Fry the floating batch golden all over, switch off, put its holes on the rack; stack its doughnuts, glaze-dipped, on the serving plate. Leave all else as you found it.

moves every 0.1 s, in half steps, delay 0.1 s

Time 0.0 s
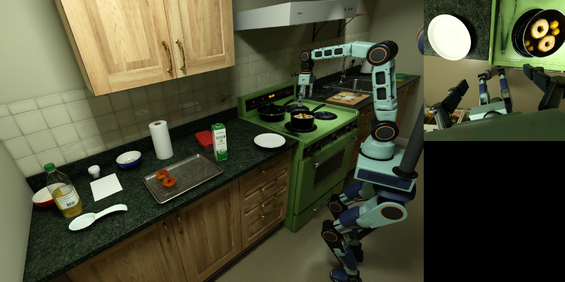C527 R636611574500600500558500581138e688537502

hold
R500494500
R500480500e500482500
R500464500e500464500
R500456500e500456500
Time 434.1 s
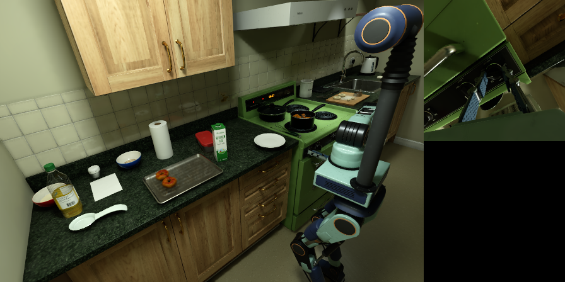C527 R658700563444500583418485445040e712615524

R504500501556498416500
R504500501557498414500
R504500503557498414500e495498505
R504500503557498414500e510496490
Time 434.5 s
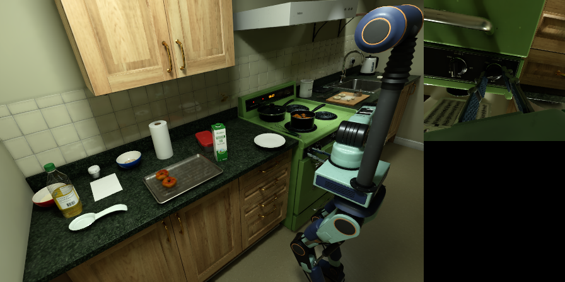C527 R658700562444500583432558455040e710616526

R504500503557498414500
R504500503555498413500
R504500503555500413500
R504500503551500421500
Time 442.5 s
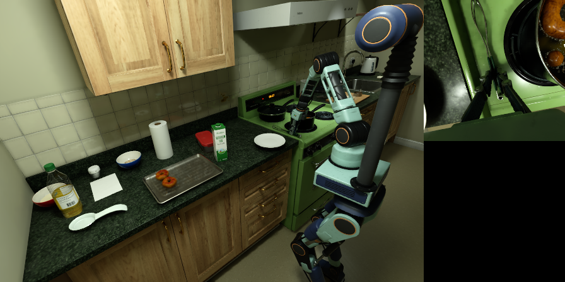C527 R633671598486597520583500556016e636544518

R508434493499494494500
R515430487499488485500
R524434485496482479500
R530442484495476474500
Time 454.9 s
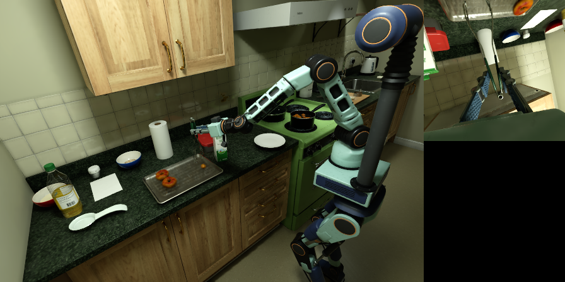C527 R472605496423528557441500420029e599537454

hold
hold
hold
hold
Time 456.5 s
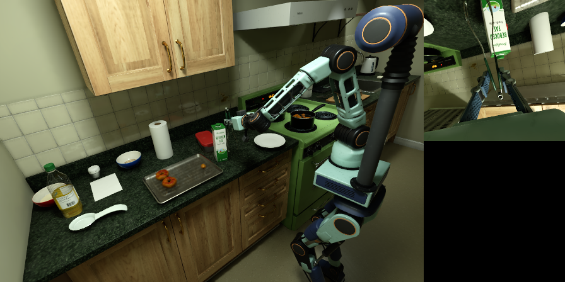C527 R520603511468530590407506464029e613529453

R581494562501526496500
R579496563499526496500
R578496567499524496500
R577496569501522496500
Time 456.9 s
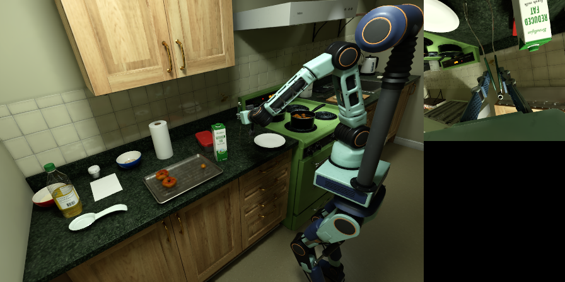C527 R537602525486531594402509482029e618528457

R577494569500522498500
R574494568500522498500
R575494571501520496500
R575496571503518496500
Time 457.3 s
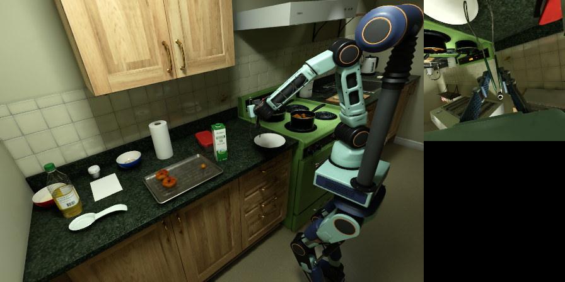C527 R554601541501531595401511498029e622526461

R575496573502518498500
R573496570500518498500
R573496570500518498500
R577496573502516498500
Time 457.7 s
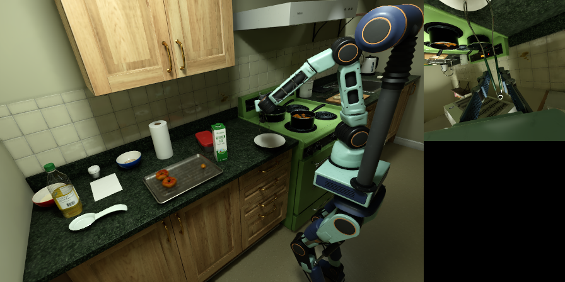C527 R571600557515530594401512512029e625525464

R573496570502514498500
R575496571502516498500e498500510
R575494571504514499500e494502509
R574494568504512499500
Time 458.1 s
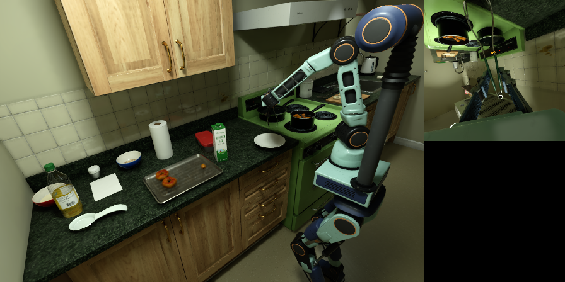C527 R587599573525527593403513523029e625526467

R577496569504514501500
R577498569504514501500
R578498567504512501500
R578496565504510501500
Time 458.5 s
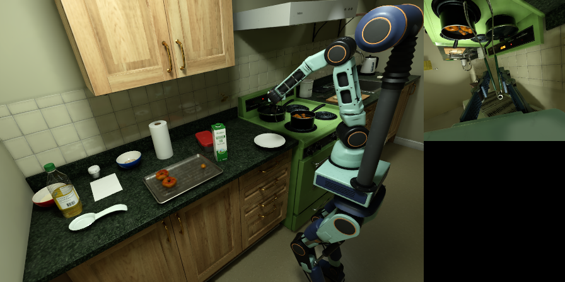C527 R604598589535525590406512533029e623526471

R581496564504510501500
R581498564506510501500
R583498562505510503500
R583498560505510503500
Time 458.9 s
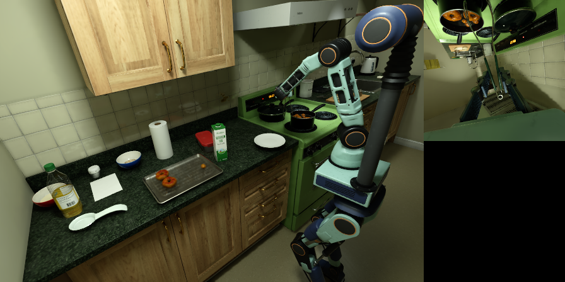C527 R622598603542523588409509540029e620528477

R584498558507508504500
R586500557507508504500
R587504555505506503500
R585510552505504503500
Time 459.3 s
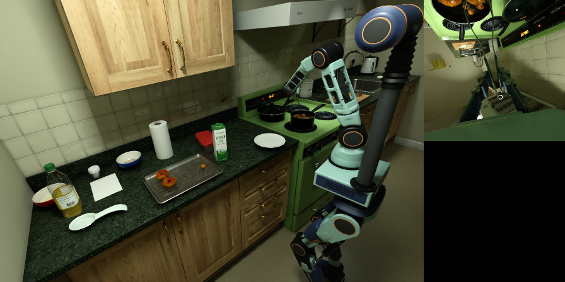C527 R641598616547520586412505546029e617531486

R576518548504502503500
R566526544
R553526538
R539520529
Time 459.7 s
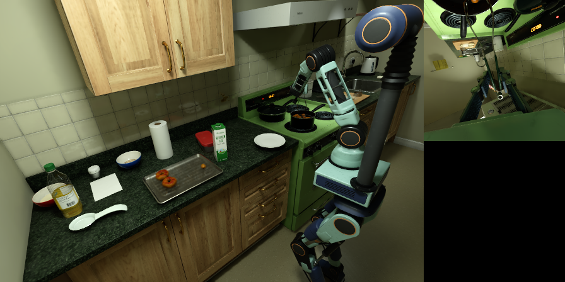C527 R657603626547519586412504548029e616536496

R519510514e494510519
hold
R496500499
hold
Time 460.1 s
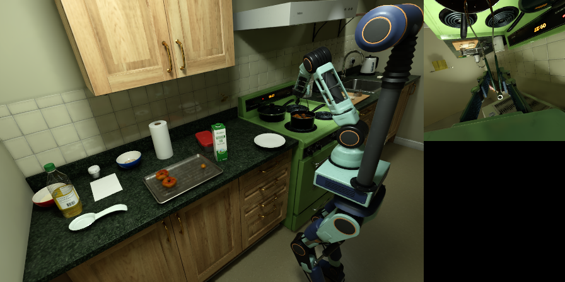C527 R659604628547519586412504547029e615537499

hold
R500500500
hold
hold
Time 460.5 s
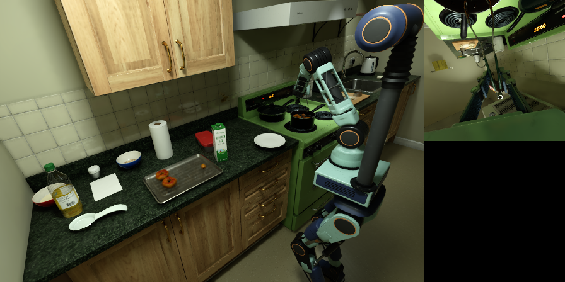C527 R659604628547519586412504547029e615537499

R509502508502502502500
R521504519503502505500
R528516524503502505500
R528528524503502505500
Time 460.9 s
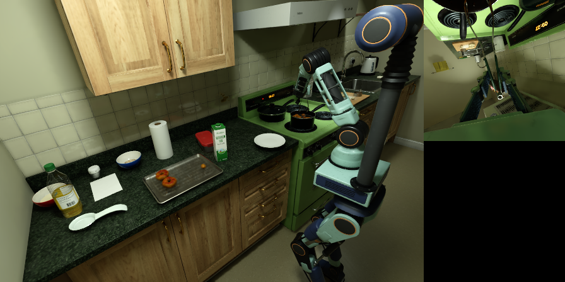C527 R663606631548519586413500549029e616539503

R517538518
R506542509
R501540504
R500538502
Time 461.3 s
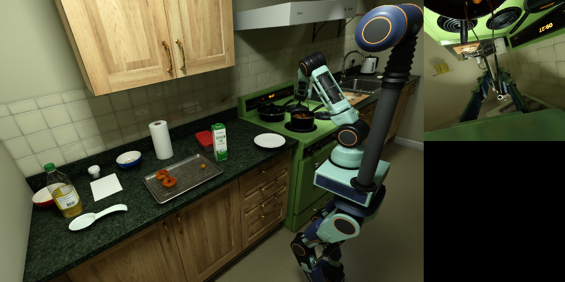C527 R665615634548519586413499549029e615544510

R500526500
hold
hold
R500498500500502500487
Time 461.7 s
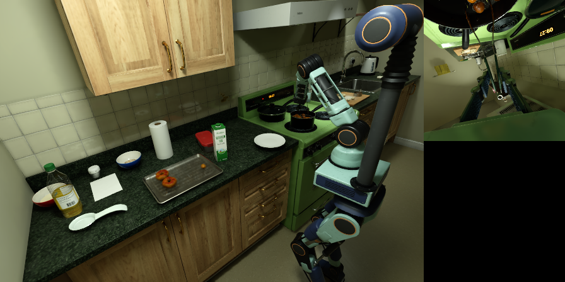C527 R665618634548519586413499549029e614546512

hold
hold
hold
hold
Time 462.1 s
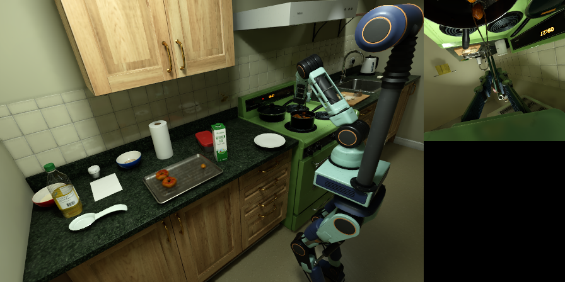C527 R665618634548519585413499550017e614546512

R500500500
hold
R500490498
R500474498
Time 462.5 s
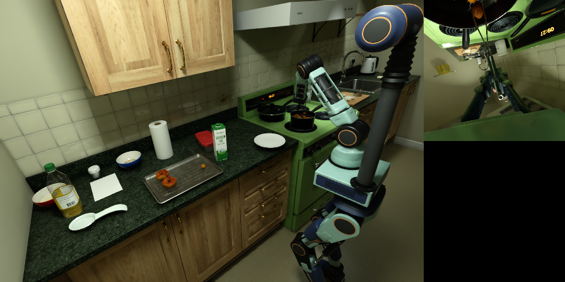C527 R665617634548519585413499549017e614545511

R501456496
R499444496
R498436502498498500500
R498436508494500501500
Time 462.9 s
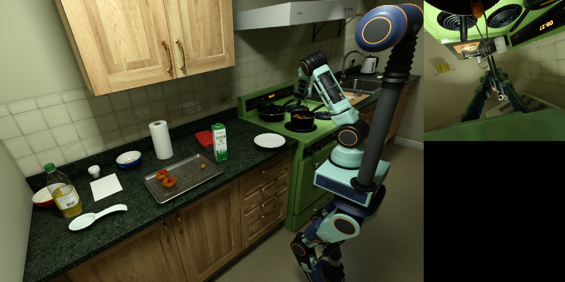C527 R665606634548520586413500549017e616540505

R500442508494500501500
R498456508496500499500
R501474506498500500500
R499490504e493502496
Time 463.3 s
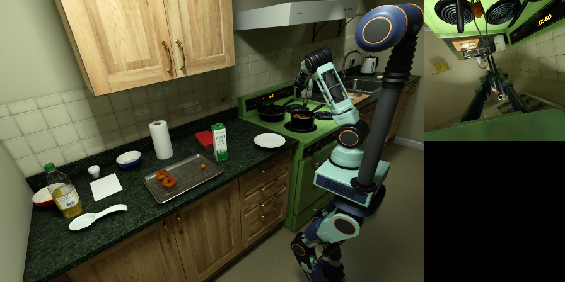C527 R665596635548523585413501549017e617537501

hold
hold
R498500498
R483500484
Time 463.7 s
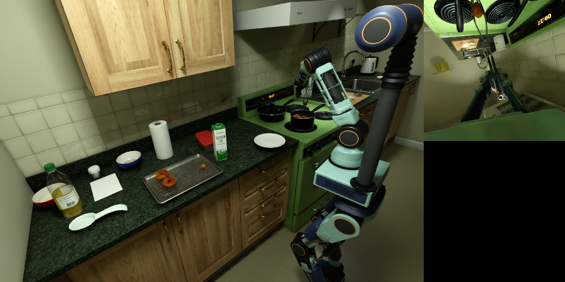C527 R665596635548523585413501549017e616538500

R460498467500498500500
R437498450
R425500439500498500500
R418502434498496502500
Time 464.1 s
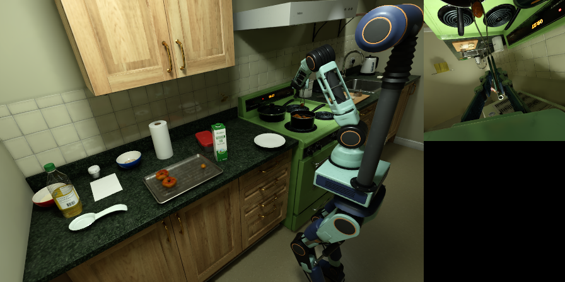C527 R652596625547523585412501548017e616533491

R418500432498496502500
R420500432500496502500
R419504430500496500500
R423504429500496500500
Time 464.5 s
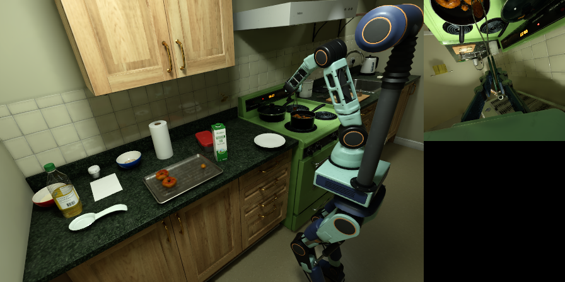C527 R635596610543524587410501544017e621528479

R421504428500494502500
R421502428500494502500
R421502426500496500500
R423504427500496500500
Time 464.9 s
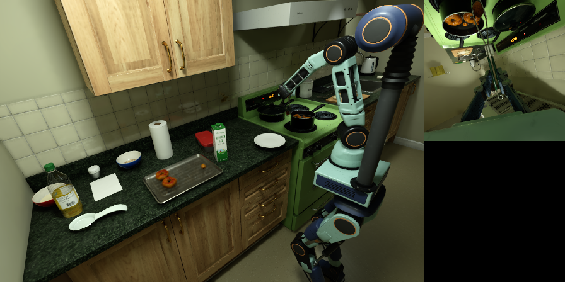C527 R618597594540525589409500541017e626526472

R421506426498494502500
R423504427498492502500
R424504425500492500500
R422506424500492500500
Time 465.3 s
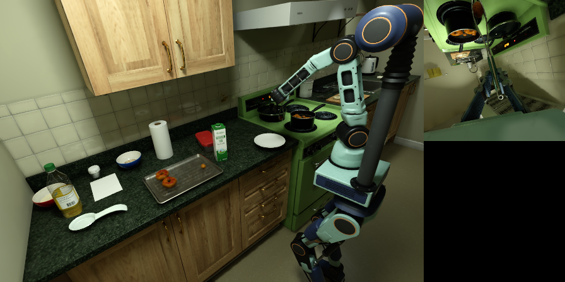C527 R601598577534526590407500536017e628525468

R422506424500492502500
R424506425500492502500
R424506425500492500500
R422508424500490500500
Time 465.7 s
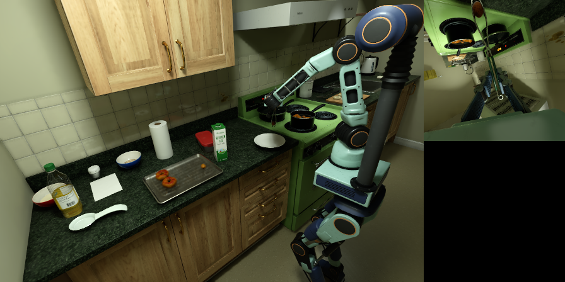C527 R585599560528526592404499530017e625525464

R421508426500490502500e474506476
R423508427500490502500e473508474
R423508427500488500500e472508476
R421508426500488500500
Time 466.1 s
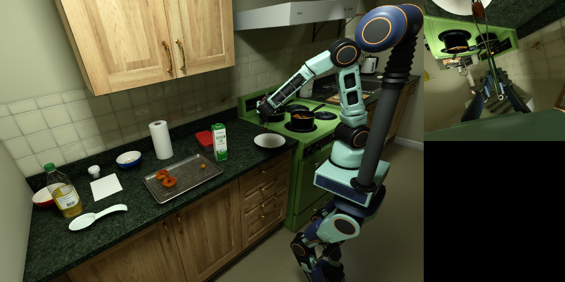C527 R568601544520527594402499521017e619527459

R421508428500488500500
R418508432498486500500
R418508434498486500500
R417508436500486502500
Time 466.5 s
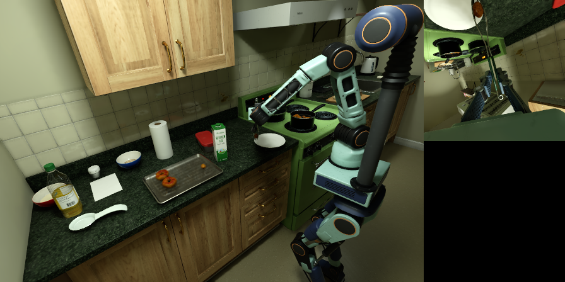C527 R550603528511527595401499512017e612530454

R413508439500484502500
R410506442500482500500
R409506444500482500500
R406506450500482500500
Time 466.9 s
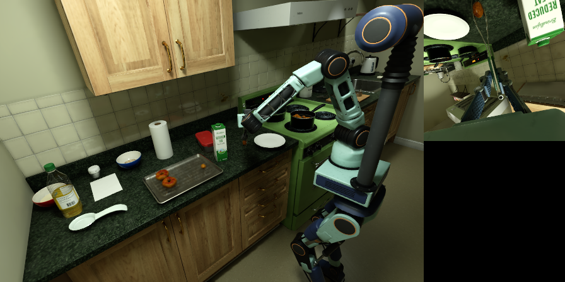C527 R531604515500528596400499500017e603535449

R403506455500482500500e462528476
R401504463500482500500e462530478
R399502467502480500500
R395500476502480500500
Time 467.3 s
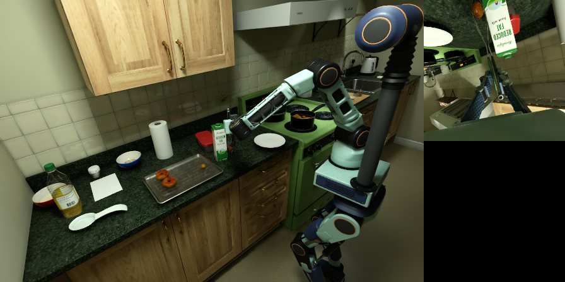C527 R509606506487528595401499487017e594542445

R393500482500480500500
R392498488500480500500
R393496492500480500500
R390496499502480500500
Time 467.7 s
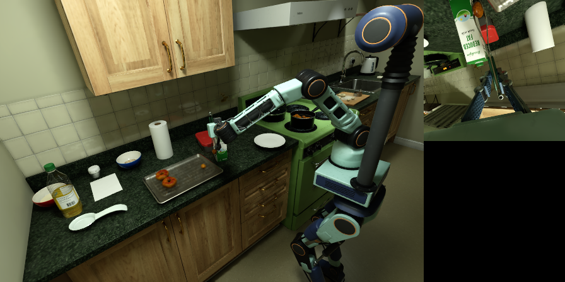C527 R486605502475528593403499474017e584551444

R392496506502480500500
R406508509502482500500
R426522511502486500500
R456536507
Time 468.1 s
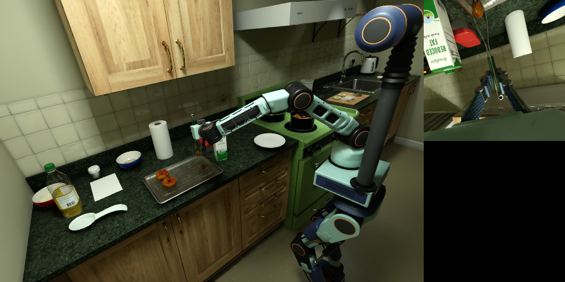C527 R466608503465527589407500463017e574562446

R485544505500496500500
R498544502
R502538502
R500524500
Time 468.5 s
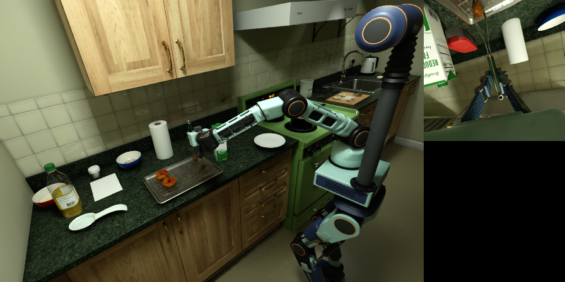C527 R464617504463527589408500462017e571566446

R500506500500498500511
hold
hold
hold
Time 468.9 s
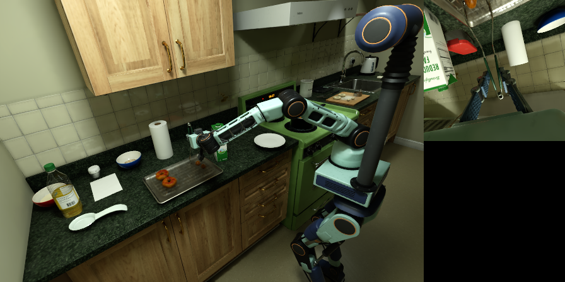C527 R463618504462527589408500461029e571566446

R500500500500502500497
hold
R500500500500500500496
hold
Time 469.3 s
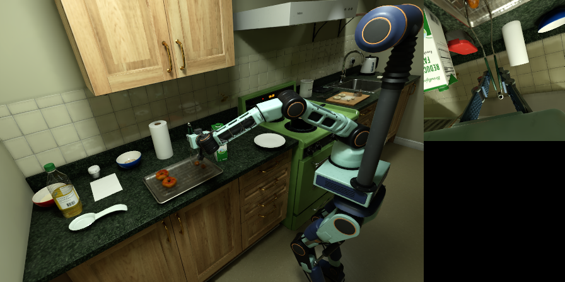C527 R463618504463528589408500462026e571567446

R500496500
R500484500
R500468500
R502454500
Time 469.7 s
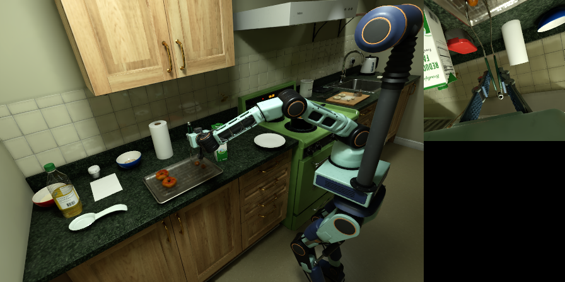C527 R463615504463527589408500461026e572565446

R500448500
R500452500
R500466500
R500482500
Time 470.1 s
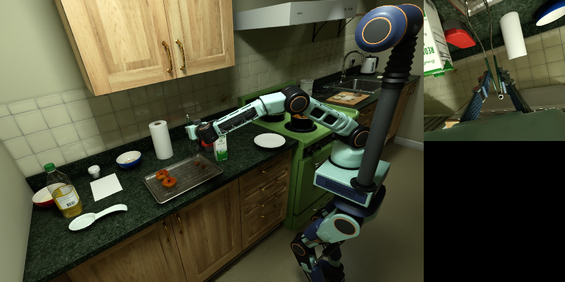C527 R464605504463528589408500461026e574562447

hold
hold
R508492522502502502500
R515484546501506504500
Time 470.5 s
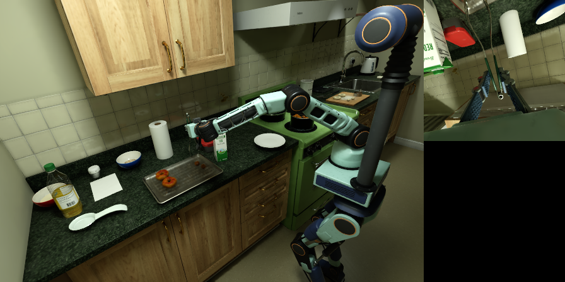C527 R464604505463527589408500462026e574561448

R526476571501510506500
R535476585503514507500
R547474587505516507500
R558476584504516509500
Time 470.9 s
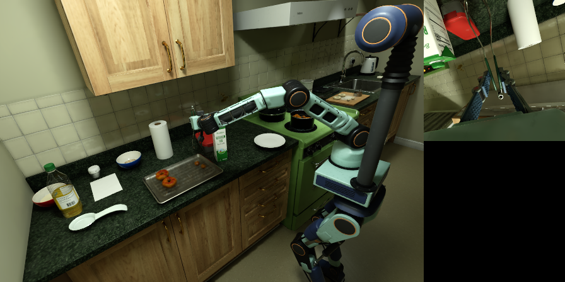C527 R472599523471524593404496471026e576557453

R566478577502516509500
R572480574502518509500
R577482569504518509500
R581486564505518507500
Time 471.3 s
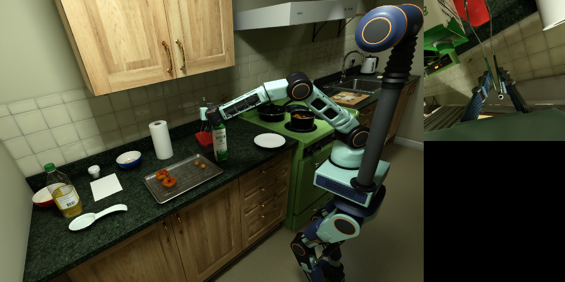C527 R487594539481520596402489483026e582551456

R588488559505520507500
R593492554505520507500
R595494546504518509500
R597496543504520509500
